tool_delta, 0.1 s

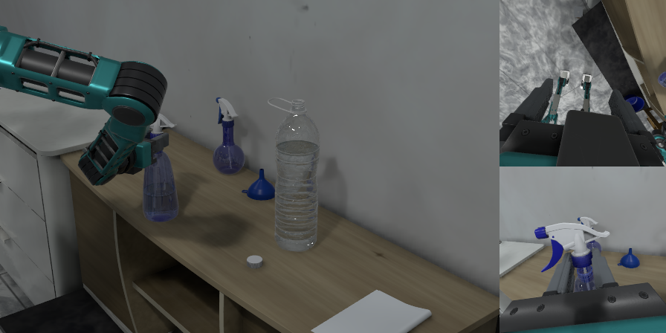R -210 535 1431, 42 7 90, 91 0 -42, 31. L -627 399 1530, 0 100 0, 99 0 -14, 94. Camera 724, 0 39 92, 100 1 0

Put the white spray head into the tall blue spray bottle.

R494500500500497500491 L500500500
